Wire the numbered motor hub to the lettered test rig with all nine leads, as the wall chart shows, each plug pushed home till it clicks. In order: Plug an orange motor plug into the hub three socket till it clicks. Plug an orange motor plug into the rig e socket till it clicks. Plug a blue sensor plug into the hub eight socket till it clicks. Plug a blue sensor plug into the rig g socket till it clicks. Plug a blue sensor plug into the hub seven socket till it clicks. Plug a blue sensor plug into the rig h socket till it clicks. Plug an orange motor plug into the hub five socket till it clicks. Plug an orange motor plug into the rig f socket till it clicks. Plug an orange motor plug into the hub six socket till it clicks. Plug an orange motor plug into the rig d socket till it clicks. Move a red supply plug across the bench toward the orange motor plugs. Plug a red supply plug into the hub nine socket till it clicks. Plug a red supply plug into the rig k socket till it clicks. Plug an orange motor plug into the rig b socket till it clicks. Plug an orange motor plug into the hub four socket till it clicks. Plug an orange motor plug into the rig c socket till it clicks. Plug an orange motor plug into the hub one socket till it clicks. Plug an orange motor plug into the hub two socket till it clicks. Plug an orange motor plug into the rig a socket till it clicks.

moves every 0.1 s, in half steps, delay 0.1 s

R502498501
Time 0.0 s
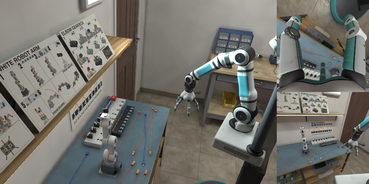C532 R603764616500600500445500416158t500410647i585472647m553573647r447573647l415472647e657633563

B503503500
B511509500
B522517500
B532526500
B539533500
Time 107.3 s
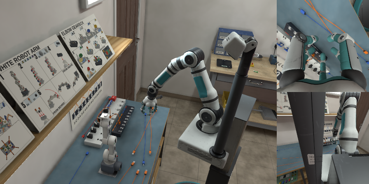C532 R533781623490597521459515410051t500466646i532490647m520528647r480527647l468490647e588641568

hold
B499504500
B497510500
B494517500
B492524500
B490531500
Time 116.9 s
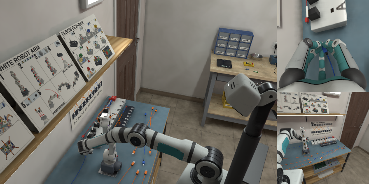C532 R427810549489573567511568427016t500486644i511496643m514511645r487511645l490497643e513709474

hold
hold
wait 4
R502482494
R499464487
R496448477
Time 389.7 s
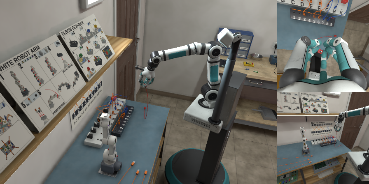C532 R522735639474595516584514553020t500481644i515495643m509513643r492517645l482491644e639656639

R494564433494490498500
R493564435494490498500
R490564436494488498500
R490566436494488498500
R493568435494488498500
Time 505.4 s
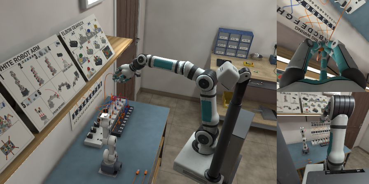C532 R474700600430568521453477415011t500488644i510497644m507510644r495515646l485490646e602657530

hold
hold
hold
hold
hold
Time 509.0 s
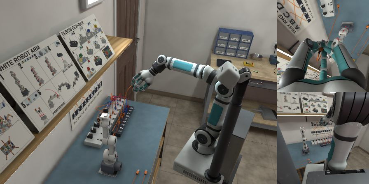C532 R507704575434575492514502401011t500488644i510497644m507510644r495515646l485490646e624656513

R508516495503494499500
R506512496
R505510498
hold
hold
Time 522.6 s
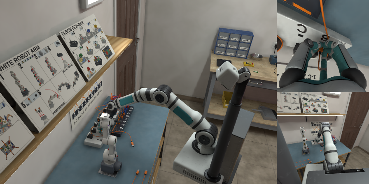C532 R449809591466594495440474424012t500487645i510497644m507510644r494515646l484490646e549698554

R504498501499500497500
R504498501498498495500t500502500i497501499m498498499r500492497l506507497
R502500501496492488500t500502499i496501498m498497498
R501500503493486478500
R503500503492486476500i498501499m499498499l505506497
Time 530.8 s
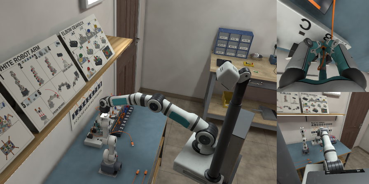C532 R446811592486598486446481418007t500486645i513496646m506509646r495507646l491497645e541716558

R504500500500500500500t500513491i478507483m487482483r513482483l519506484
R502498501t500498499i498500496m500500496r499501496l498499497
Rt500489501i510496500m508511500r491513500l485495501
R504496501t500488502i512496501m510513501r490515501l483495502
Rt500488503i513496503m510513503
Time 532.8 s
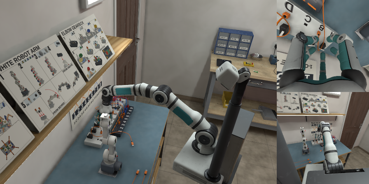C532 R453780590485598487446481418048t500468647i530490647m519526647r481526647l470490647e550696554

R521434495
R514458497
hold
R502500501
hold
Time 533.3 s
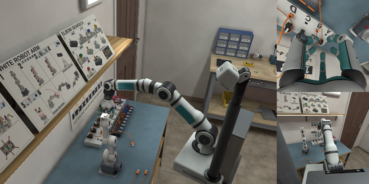C532 R454773590486598486446481418048t500468647i530490647m519526647r481526647l470490647e553691553

R504498500i499501500m499499500r501499500l501500500
R513506499497506497500t500501500
R522516498496512494500
R536524495493518491500
R549526489491524486500
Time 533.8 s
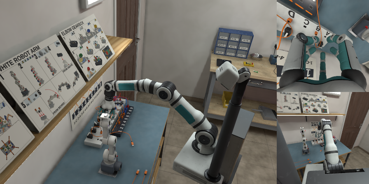C532 R459777589489598484439481423046t500469647i529491647m518525647r482525647l471490647e554690553

R557528486489530483500
R560530483490530481500
R565528482490530481500
R565528482490530481500
R565526482488532480500
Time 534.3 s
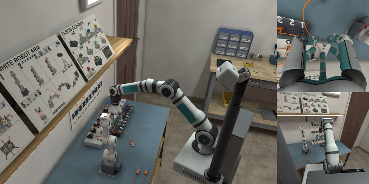C532 R477786583501597476415488449046t500469647i529491647m518525647r482525647l471490647e558685552

R566526480488532480500
R566528480490530481500
R566528480491530479500
R566530480491530479500
R563534482490530481500
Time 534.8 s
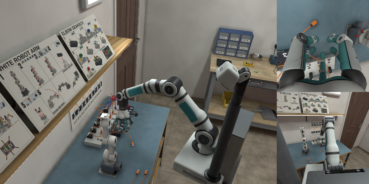C532 R493793578509594466404500474046t500469647i529491647m518525647r482525647l471490647e562682553

R561540481490532481500
R558546482491530479500
R551554483492526482500
R541560488494522487500
R526554493497514492500
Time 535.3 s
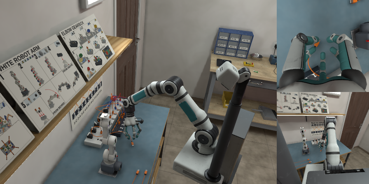C532 R507807573514589456401515499046t500469647i529491647m518525647r482525647l471490647e562684557

R512538496499506497500
R505520498
R502504501500500500500
R502498501
hold
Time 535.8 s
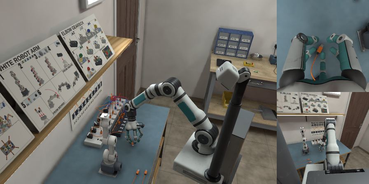C532 R508813573514588455401517502046t500469647i529491647m518525647r482525647l471490647e560687559

R502500501
R494508498503502497500
R488518498506504496500
R490524498
R498522499t500502500i497501500m499498500r501498500l503501500
R501514503500500500500t500505500i494502500m497496500r503496500l506502500
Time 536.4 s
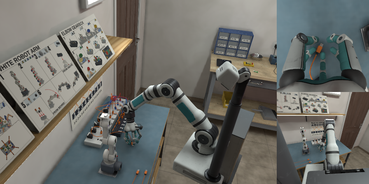C532 R506818572515589457402519504045t500469647i529491647m518525647r482524647l471490647e558690559

R502506505t500508500i491503500m495493500r505493500l509503500
R502502505t500510500i490503500m493491500r507491500l510504500
R500500504t500511500i489503499m493490500r507490500l511504499
R500500504t500506500i494502499m496495499r500500499l500501499
R502500505t500505500i495502500m496495500
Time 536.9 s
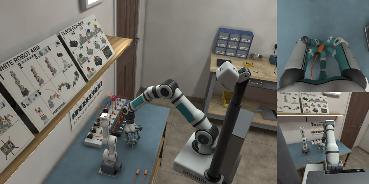C532 R506819573515589457402519504023t500481647i517494647m511515647r489518648l482492648e557692560

R502500505t500501499i497501498m498497498r502493497l505504497
R500500504t500504497i493502496m496494496r506488495l511506495
R500502504m496495496r507488496l512505496
R500502504l509506496
R502500505
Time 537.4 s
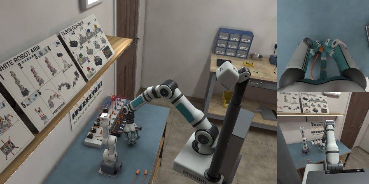C532 R506820575515589457402519504012t500486644i510496644m506509644r494516646l487491646e557693561

R502498505t500499501i501500501m501501501r499494499l502506499
R500498504r499494498
R501496503r499493498
R502484501t500502499i497501498m498497498r501490496l506507496
R503472499m498497498
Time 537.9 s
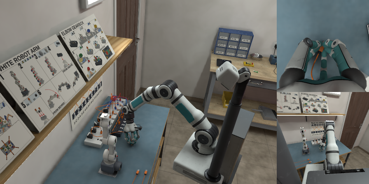C532 R506819575515589457402519504014t500485645i511496645m507510645r493516647l486491646e557692561

R503462499
R502456501t500499501i501500501m501501501r499494498l502506499
R502460501
R503472499
R503484499t500502498i497502498m499498498r501491496l506507496
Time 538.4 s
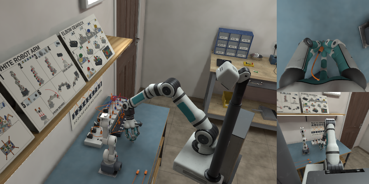C532 R506810575515589457402519504014t500485646i511496645m507510645r494516647l486491647e560687558

Rt500502498
hold
Rt500499501i501500500m501501501r499493498l502506498
hold
hold
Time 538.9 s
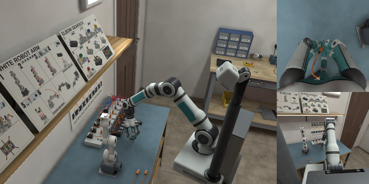C532 R506809575515589457402519504013t500485645i511496644m507510644r494516646l486491646e560687558

Rt500502499i498501499m499498499r501491496l505507497
Rm498497498l506507496
hold
Rt500501500i499501499m499499499r500492497l504507497
Rt500499500i501500500m501501500r499493498l502506498
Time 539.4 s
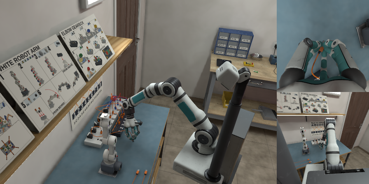C532 R506809575515589457402519504012t500486645i510496644m506509644r494516646l487491646e560687558

hold
Rt500499500
Rt500502499i498501499m499498499r501491496l505507497
Ri497501499m498497499l506507497
hold
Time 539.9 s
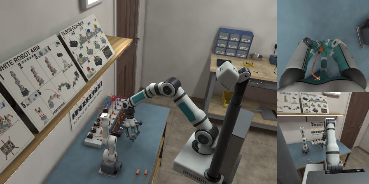C532 R506809575515589457402519504013t500486644i511496644m507510644r494516646l486491646e560687558

Rt500501500i499501499m499499499r500492497l504507497
Rt500499500i501500500m501501500r499493498l502506498
Rt500499500
Rt500499500
Rt500502500i498501499m499498499r501491496l505507497
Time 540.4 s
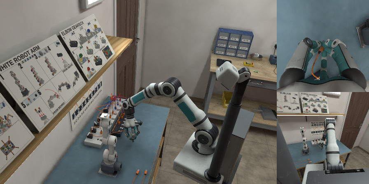C532 R506809575515589457402519504014t500485645i511496644m507510644r494516646l486491646e560687558

Rm498497499
R501494503t500502499
R502480507503496503500t500499500i501500501m500501501r499493498l502506498
R501464513506492507500
R501448520510488513500
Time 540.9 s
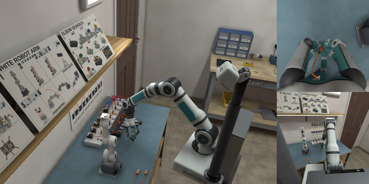C532 R505805577514590460401517502013t500485645i511496644m507510644r494516646l486491646e562684557

R499440525512484518500t500501500i498501499m499498499r501491497l505507497
R497438531514480520500t500502499i497502498m498497498r501491496l506507496
R497440535515478521500
R494444538517476524500r501491496
R493450540517476524500t500499500i501500500m501501500r499494498l502506498
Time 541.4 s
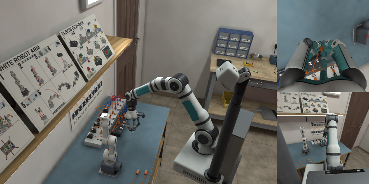C532 R504791585504596473401500486012t500486644i510496644m506509644r494516646l487491646e572674552

R493456540517476524500t500499501m501501501l502506499
R491460539517476524500
R489462539519476522500t500501500i498501499m499498499r500491497l505507497
R487466540519476522500t500502499i497502499m498497498r501491496l506507496
R486470542517474522500
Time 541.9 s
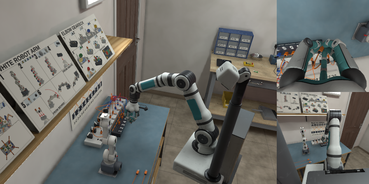C532 R500780596487598488409484462013t500486645i511496644m507510644r494516646l486491646e579669549

R485474544517474522500i498501499
R483476545519476522500t500499500i501500500m501501500r499493498l502506498
R481482544519476522500
R480488546519476522500
R479494550521478523500t500501499i498501499m499498499r500491496l505506497
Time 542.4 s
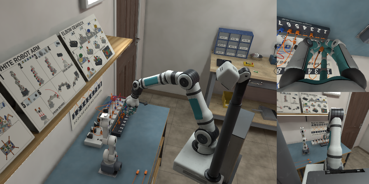C532 R494774609469595499425475438014t500485645i511496644m507510644r494516646l486491646e582668550

R476504555524478522500t500502499m498497499r501491496l506507497
R478516558524478522500
R479538560524480520500i498501499
R481560559523484518500t500499501i501500501m501501501r498494499l502506499
R488582547519490512500
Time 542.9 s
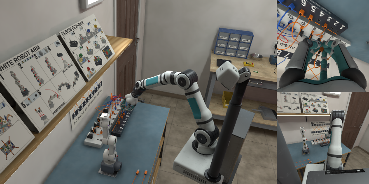C532 R487780625451586510445478420012t500486644i510496644m507509644r495516646l487491646e579673558

R497592531512494507500r499493498l502506498
R501584515507498503500t500502499i498501498m499498498r501491496l505506496
R504570506504500501500i497502498m498497498r501490496l506507496
R504552500
R504534500502500501500t500499501i501500501m500501501r499493498l502506499
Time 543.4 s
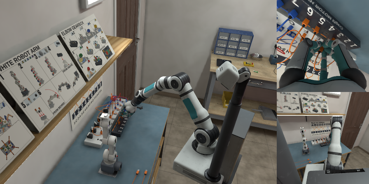C532 R486801631446583515449482416012t500486645i510496644m507509644r494516646l487491646e572682566

R503514499m501501501
R503504499t500499500l502506498
Rt500502498i497502498m498498498r501491496l506507496
hold
Rt500502499
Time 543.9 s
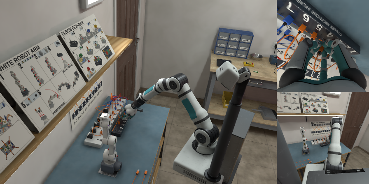C532 R486805631446583516449483416012t500486644i510496644m506509644r494516646l487491646e572683567

Rt500499501i501500500m501501500r499494498l502506498
R501498498m501501501
hold
R501496498t500501499i498501499m499498499r500491497l505506497
Rt500502499m498497498r501490496l506507496
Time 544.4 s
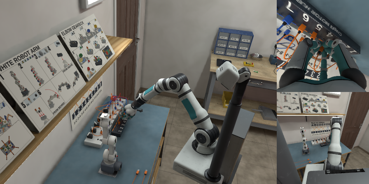C532 R486804631446583516449483416014t500485645i511496644m507510644r494516646l486491646e572683567

hold
Ri498501499
Rt500499501i501500501m501501501r499494498l502506499
hold
hold
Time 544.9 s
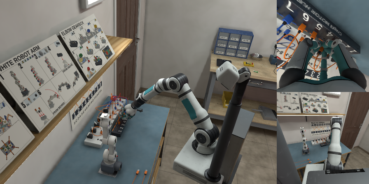C532 R486804631446583516449483416014t500485645i511496645m507510644r494516646l486491647e572683567

Rt500502499i498501499m499498499r500491497l505507497
Ri497501498m498497498r501491496l506507496
R502504501
R500516504
R496518505t500499500i501500500m501501500r498494498l502506498
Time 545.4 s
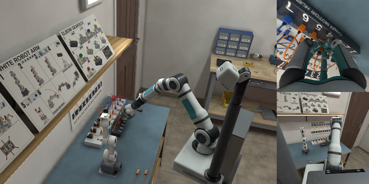C532 R486806631446583516449483416012t500486645i510496644m507509644r495516646l487491646e571684568

R493510502
R494504500
R494502498t500501499i499501499m499499499r500492497l504506497
R494502498t500502499i497502499m498497499r501490496l506507496
R494502500
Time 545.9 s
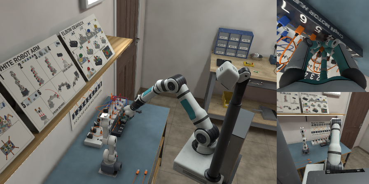C532 R483808631446583516449483416013t500486644i511496644m507510644r494516646l487491646e569686568

R494502500i498501499
R494502498
R498502499
R501502503
R503504503
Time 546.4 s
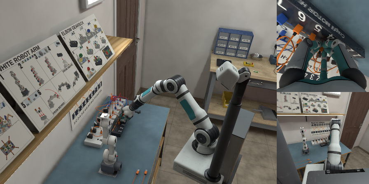C532 R482809632446583516449483416012t500486644i510496644m506509644r494516646l487491646e568688569

R504504501
R504504500
R505506498
R505504498498500495500
R505500498494500487500
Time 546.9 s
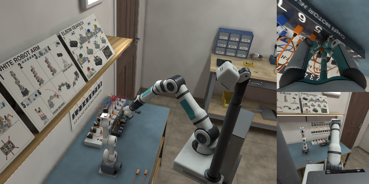C532 R482810632448584515449483416012t500486644i510496644m506509644r494516646l487491646e568688569

R503498497493500480500
R503498499492500476500
R503498499492500471500
R504498500493502469500
R504498501493500469500
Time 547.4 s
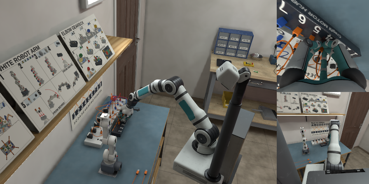C532 R483809631470595508445490417012t500486644i510496644m506509644r494516646l487491646e565691569

R502500501493492469500
R502502501492490471500
R502502501495492474500
R504502501496498481500
R503502497497510490500
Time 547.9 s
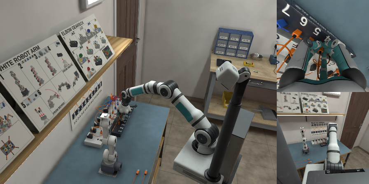C532 R484810632490599502448497414012t500486644i510496644m506509644r494516646l487491646e559700571

R503502497499518497500
R503502497501518498500
R503502497501512498500
R503502499500496500500
R502502501500488500500
